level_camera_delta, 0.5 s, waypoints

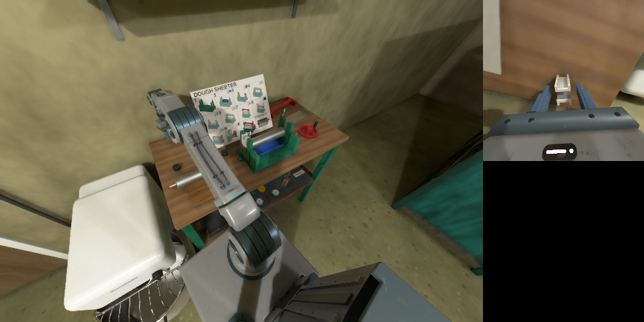R -377 594 686, 0 100 0, -64 0 -77, 50. Base. Head -38 50. Camera 635, 0 76 65, 100 0 0

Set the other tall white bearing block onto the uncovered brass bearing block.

R500502500500500500460
